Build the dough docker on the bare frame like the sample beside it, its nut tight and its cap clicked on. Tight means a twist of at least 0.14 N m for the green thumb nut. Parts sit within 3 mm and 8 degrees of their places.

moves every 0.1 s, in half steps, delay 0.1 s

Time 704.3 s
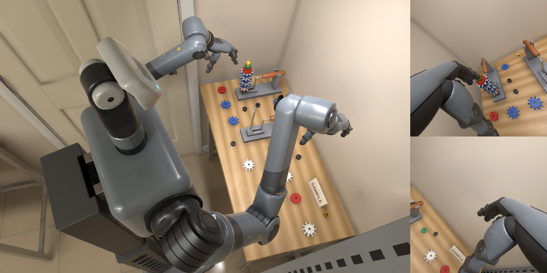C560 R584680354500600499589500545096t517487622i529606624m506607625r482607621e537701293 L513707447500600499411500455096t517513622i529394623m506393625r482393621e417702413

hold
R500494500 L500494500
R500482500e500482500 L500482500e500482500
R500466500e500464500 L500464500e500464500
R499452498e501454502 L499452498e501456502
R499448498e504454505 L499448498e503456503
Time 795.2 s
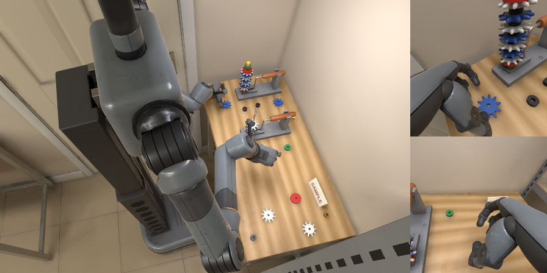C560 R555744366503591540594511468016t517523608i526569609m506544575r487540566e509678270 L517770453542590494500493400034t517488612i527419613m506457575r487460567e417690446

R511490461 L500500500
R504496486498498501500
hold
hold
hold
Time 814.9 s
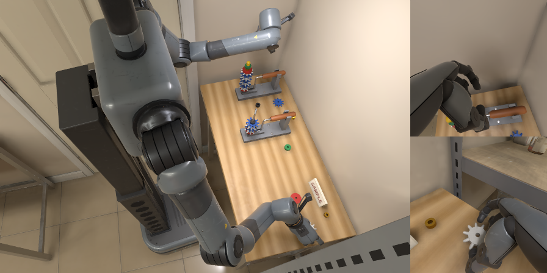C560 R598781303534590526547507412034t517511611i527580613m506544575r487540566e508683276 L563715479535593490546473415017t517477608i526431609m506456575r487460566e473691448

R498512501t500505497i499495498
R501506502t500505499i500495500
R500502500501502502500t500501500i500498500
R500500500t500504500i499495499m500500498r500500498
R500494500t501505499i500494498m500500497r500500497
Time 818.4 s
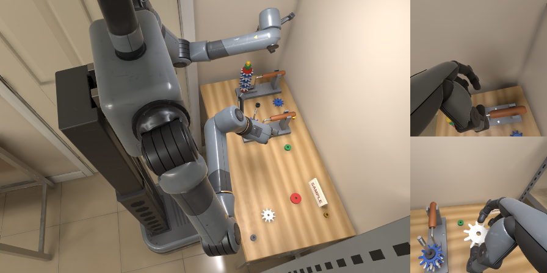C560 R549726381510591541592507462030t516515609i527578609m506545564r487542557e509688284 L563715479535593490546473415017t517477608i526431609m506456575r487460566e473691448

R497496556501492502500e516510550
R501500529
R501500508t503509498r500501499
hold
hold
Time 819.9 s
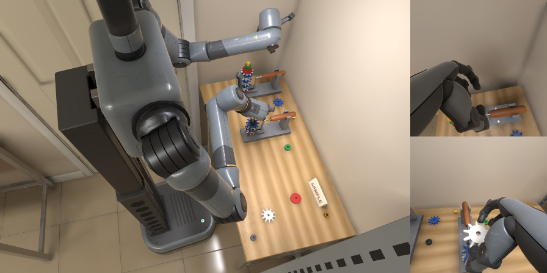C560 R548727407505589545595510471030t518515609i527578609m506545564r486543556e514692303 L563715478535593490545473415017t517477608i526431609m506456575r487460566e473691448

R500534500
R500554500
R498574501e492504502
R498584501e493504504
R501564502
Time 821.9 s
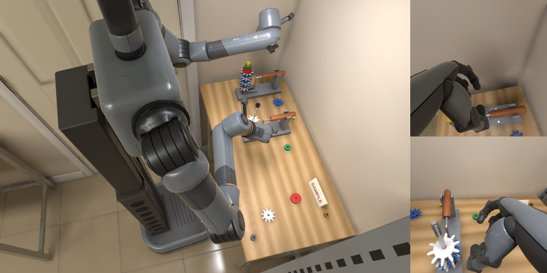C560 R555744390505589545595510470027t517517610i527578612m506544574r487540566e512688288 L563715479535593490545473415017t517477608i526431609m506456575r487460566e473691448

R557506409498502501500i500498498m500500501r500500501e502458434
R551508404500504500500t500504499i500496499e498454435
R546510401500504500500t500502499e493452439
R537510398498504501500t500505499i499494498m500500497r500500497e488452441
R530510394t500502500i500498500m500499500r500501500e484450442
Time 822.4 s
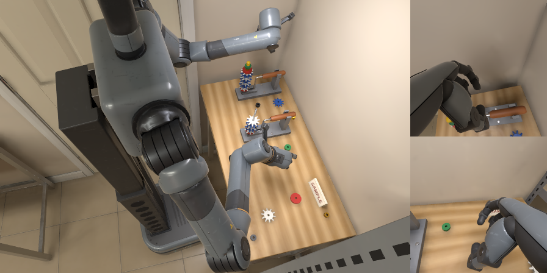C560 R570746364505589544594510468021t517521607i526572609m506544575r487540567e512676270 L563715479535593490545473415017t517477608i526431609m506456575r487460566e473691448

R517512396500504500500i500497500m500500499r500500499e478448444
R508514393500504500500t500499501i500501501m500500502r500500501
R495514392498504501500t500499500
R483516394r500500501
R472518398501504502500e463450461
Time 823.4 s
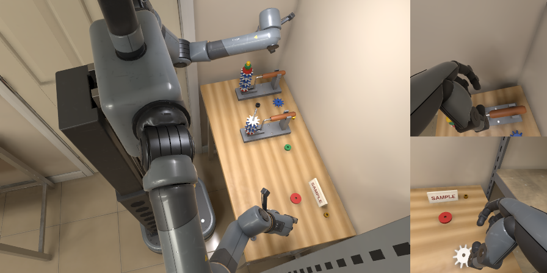C560 R562755308506590543592512462018t517522607i526570609m506544575r487540567e493651247 L563715479535593490545473415017t517477608i526431609m506456575r487460566e473691448

R426542433500504500500e377534508
R428550443e376546525
R444556463498504501500e403554537
R468556485
R487536500
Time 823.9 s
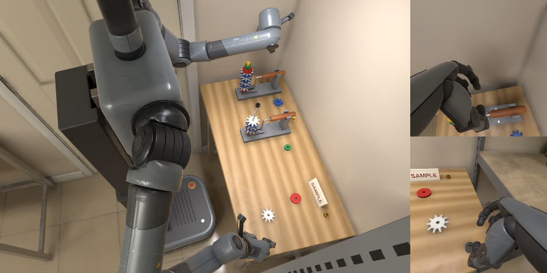C560 R544767292507590542591512459018t517522607i526570609m506544575r487540567e464659251 L563715479535593490545473415017t517477608i526431609m506456575r487460566e473691448

hold
hold
hold
R504522511
R509544522
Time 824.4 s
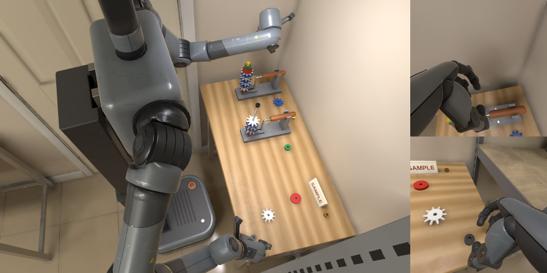C560 R542772292507591542590512459018t517522607i526570609m506544575r487540567e460664254 L563715479535593490546473415017t517477608i526431609m506456575r487460566e473691448

R510546518
R504536507
R500522500
R499512498t500502500i500497500
Rt500505500i500495500
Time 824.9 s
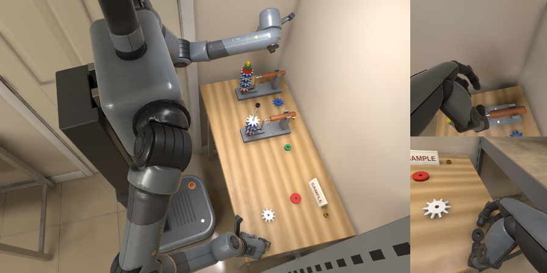C560 R544782295507591542590512459018t517522607i526570609m506544575r487540567e460674262 L563715479535593490546473415017t517477608i526431609m506456575r487460566e473691448

R498504501
Ri500496500
Rt500502500i500496500
Rt500502500i500496501
Rt500502500i500496501
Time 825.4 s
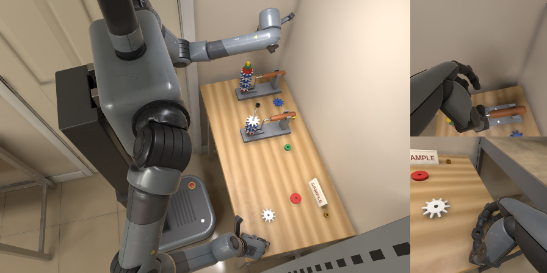C560 R544782295508591542590512459010t517527607i526564608m506544575r487540567e459675262 L563715479535593490546473415017t517477608i526431609m506456575r487460566e473691448

R498500501t500499500i500500501
R496490501t500502499i500499499m500500498r500500498
R497474503t501504498i500496497m500500497r500500497
R500454519t501503499i500497498e525456459
R501442542i500498500m500500497r500500497e534452456
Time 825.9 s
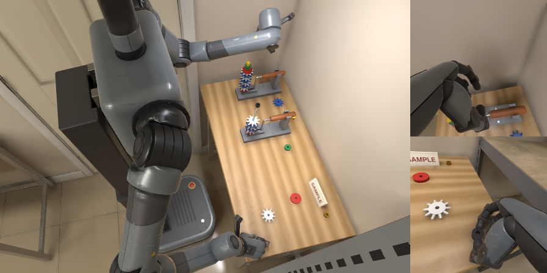C560 R544779295507591542590512459008t517528607i525562608m506544574r487540565e460672260 L563715479535593490545473415017t517477608i526431609m506456575r487460566e473691448

R500436565t500502500i500497500m500500497r500500497e537458465
R498434580t500503499i500497499m500500497r500500497e533472477
R497436589500502500500i499496498m500500497r500500497e528488489
R495438592m500500497e525502498
R498440593m500500497r500501498e521514506
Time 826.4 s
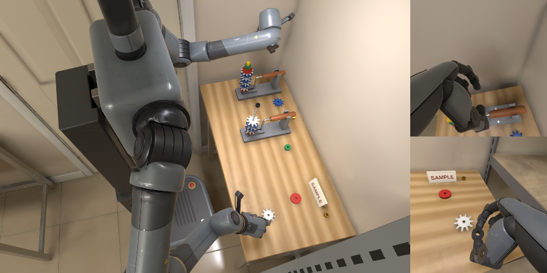C560 R543763313508591542590512458008t517529607i525562609m506544569r487540561e469663252 L563715479535593490546473415017t517477608i526431609m506456575r487460566e473691448

R498444593t501504499i500496498m500500497r500501498e519528513
R499444595i500495498m500500497e517538522
R499444597m500501498r500501498e516546531
R499446597500502500500t501503499i500496498m500501498e517554541
R499448597t501502499i500497498m500501500e520560550
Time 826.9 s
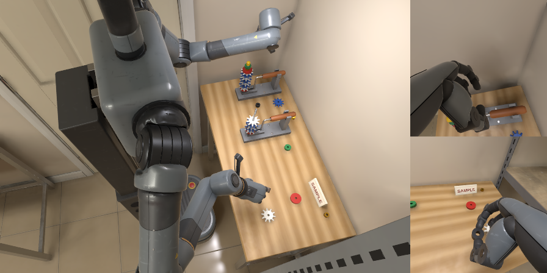C560 R543748336508591541590512458008t517529607i525562609m506544565r487541558e474671256 L563715479535593490546473415017t517477608i526431609m506456575r487460566e473691448

R499448597t501502500m500500501r500500501e522562558
R499450597t501501500m500499502r500500502e526564567
R502452598i500497499m500499503e529562579
R502454600502502499500r500500502e532558588
R503458602e535552596
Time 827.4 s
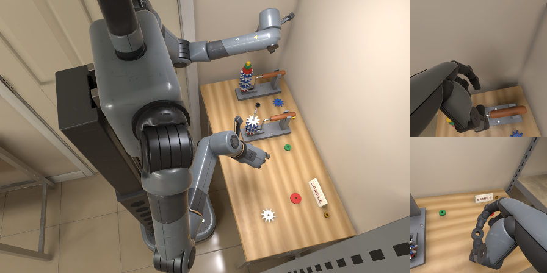C560 R543733365508591541589512457008t517528608i525562608m506544566r487542558e481688274 L563715479535593490546473415017t517477608i526431609m506456575r487460566e473691448

R505462601t500502499e536544602
R508468604e538534606
R511476601e538522606
R509486583t501503499e529512585
R509496560500502500500i500496498m500500499r500500499e521504560
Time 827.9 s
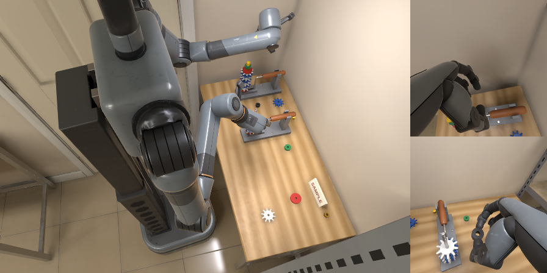C560 R545724393509591542589512456008t517528607i525562609m506544567r487542560e491699302 L563715479535593490546473415017t517477608i526431609m506456575r487460566e473691448

R505500530t501504499i500495498m500501498r500500498
Rt501502500i500497499
Rt500502500r500499500
R499500498m500499501r500500501
R501500504m500499502
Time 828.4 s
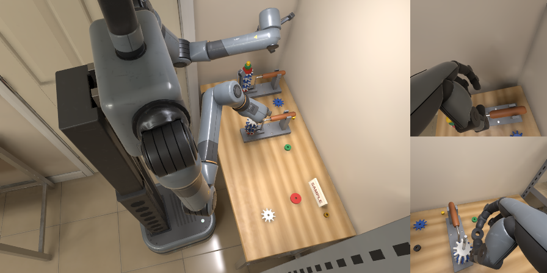C560 R546723401509591541588512455009t517528608i525562609m506545565r487542558e494700310 L563715479535593490546473415017t517477608i526431609m506456575r487460566e473691448

R506508519503500497500r500500501
R508514533507500496500
R506514525e511498509
R501510510e516496499
R500508500e511498494
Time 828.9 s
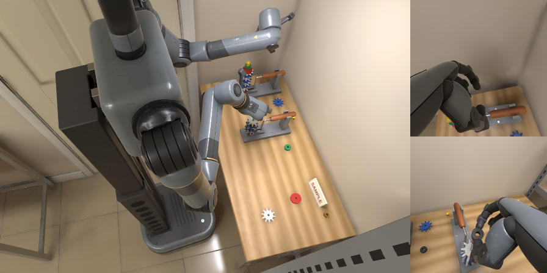C560 R548726406511589544589511455008t517528608i525562609m506544567r487542559e495700312 L563715479535593490546473415017t517477608i526431609m506456575r487460566e473691448

R501510497
R499512498
R498518501
R499532503
R501550502
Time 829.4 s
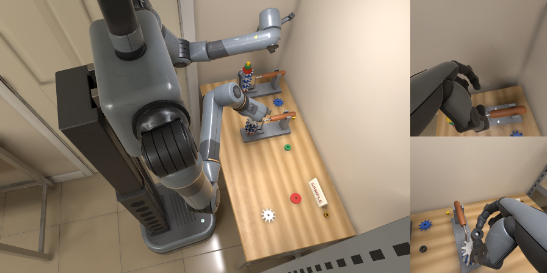C560 R548729407511589544589511455008t517528608i525562609m506544567r487542559e496699311 L563715479535593490545473415017t517477608i526431609m506456575r487460566e473691448

R500568500
R498574501e501500496
R498556501t501503499
R500532500t501502499i500498499
R500516500t500501500i500499500
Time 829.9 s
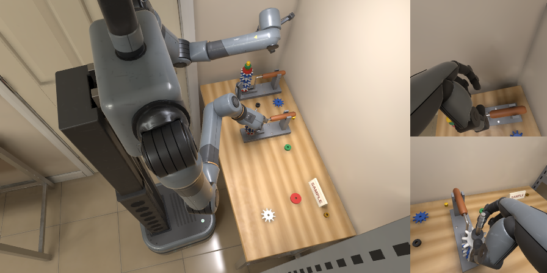C560 R548745407511589544589511455008t517528608i525562609m506544567r487542559e496699311 L563715479535593490546473415017t517477608i526431609m506456575r487460566e473691448

R500506500t500499500i500501500
R500502500t500498500
Rt500498500i500502500
Rt500497500i500503500
Rt500496500i501506500m500500501r500500501
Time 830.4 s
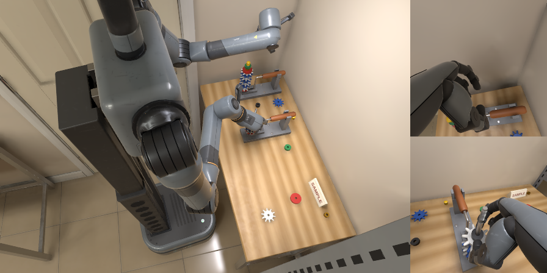C560 R548747407511589544589511455011t517526608i525563609m506544567r487542559e495699311 L563715479535593490545473415017t517477608i526431609m506456575r487460566e473691448

Rt500498500m500500504r500499504
Rm500500506r500499505
R497496490m500500505r500499505 L500494500501502502500t500504500i500496500
R492488469m500500504 L501482497499510503500t500509501i501490501
R482482457r500500502 L505472494499518504500t500514509i501485509
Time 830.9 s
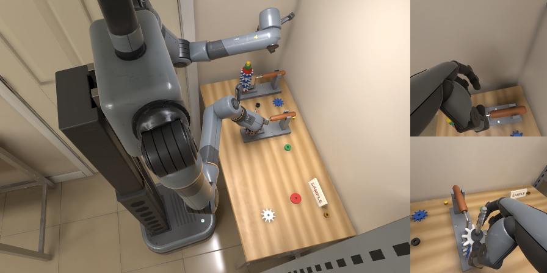C560 R548747407511589544589511455017t517523608i526569609m506544572r487541564e495699310 L563715479535593490545473415018t517477608i526431609m506456575r487460566e473691448

R468480460501506504500 L507474489498528507500t500515514i501483516
R454482473504512507500r500500501e468502479 L508484487498534507500t500516513i501484513
R441484485505516509500e462502491 L510496484499536509500t500511507
R437486493503516510500e458504499 L512504484497538509500
R448488493502512508500 L512510486497538509500
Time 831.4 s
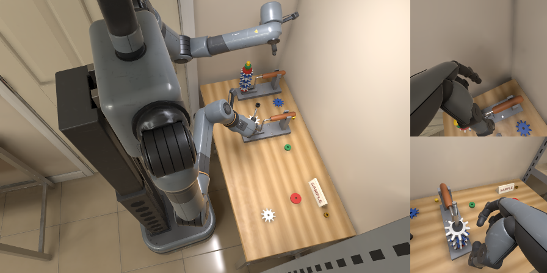C560 R539743398510588546585516450017t517523608i526569609m506544575r487540566e487700303 L565710476527595482526475407051t517498623i528406625m506456575r487460566e474689452

R464492492502508506500 L512512486499538509500t500501500
R484496495 L514512483498538507500
L512514484496536508500
L510516486497536509500
L510518486499536509500e501488516
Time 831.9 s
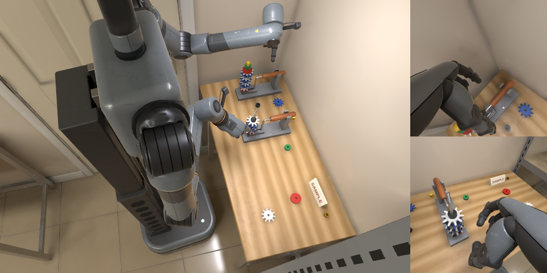C560 R529740397510588546580521444017t517523608i526569609m506544575r487540567e481700303 L567713471510596473494473404055t517502624i528405626m506456575r487460566e474687455

L510518486498538507500
L508516487496538508500
L510516484497536509500
L510518486499536509500
L510518486499538509500
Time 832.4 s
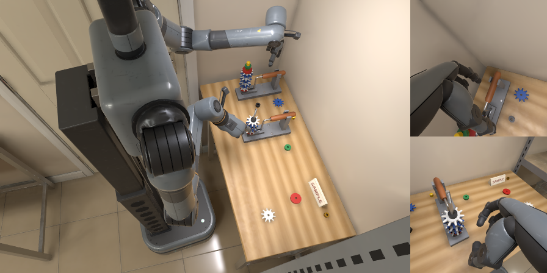C560 R529740397510588546580521444017t517523608i526569609m506544575r487540567e481700303 L569718467489595470461469414055t517502624i528405626m506456575r487460566e476684458

L510518486498538507500
L510518486498536507500
L508520487497536509500
L508520487497536509500
L508520487498536507500
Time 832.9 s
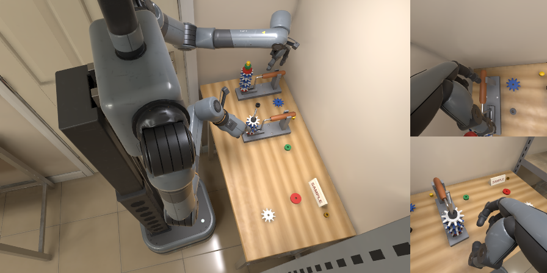C560 R529740397510588546580521444017t517523608i526569609m506544575r487540567e481700303 L571724463471593476436463433055t517502624i528405626m506456575r487460566e479681460

L508520487498538507500
L508520487499538509500
L508524487499536509500
L510534484498532507500
L512558477497524505500
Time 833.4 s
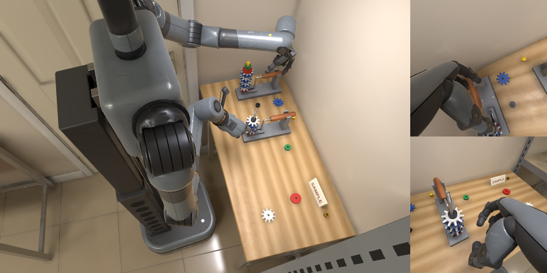C560 R529740397510588546580521444017t517523608i526569609m506544575r487540567e481700303 L573730460457589487420456459055t517502624i528405626m506456575r487460566e484678460

L512580473499514503500
L511598476
L509600482
L504588492
L501560497
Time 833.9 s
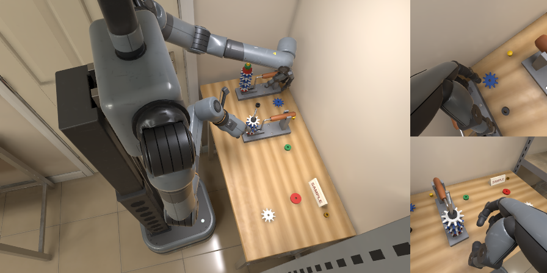C560 R529740397510588546580521444017t517523608i526569609m506544575r487540567e481700303 L576749455453588491417453470055t517502624i528405626m506456575r487460566e490679452

L500528500
L500508500
hold
hold
hold
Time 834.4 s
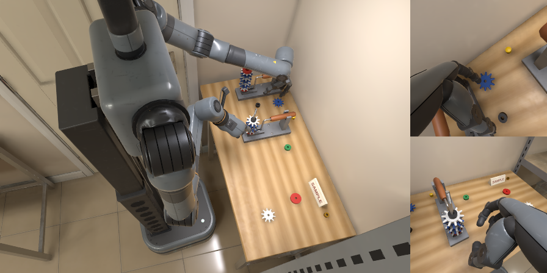C560 R529740397510588546580521444017t517523608i526569609m506544575r487540567e481700303 L576760454454588491417453470055t517502624i528405626m506456575r487460566e492679448

L501516497500486500500
L502530493500470500500
L501534491500466500500
L502534493500468500500
L503532495500480500500
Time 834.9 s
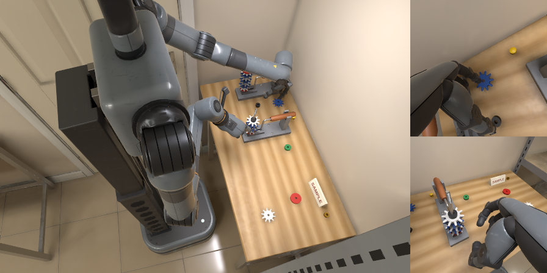C560 R529740397510588546580521444017t517523608i526569609m506544575r487540567e481700303 L577764453455588485422453458055t517502624i528405626m506456575r487460566e495679444

L501526497
L500520500
L497514499
L496506495i500500499
L491504486
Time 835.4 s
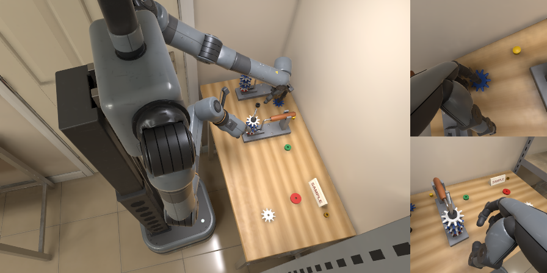C560 R529740397510588546580521444017t517523608i526569609m506544575r487540567e481700303 L577771452457588479428453450055t517502624i528406626m506456575r487460566e500677439

L485504473
L480502462
L476502457i500499500
L476502457e465524509
L475502455e469520508
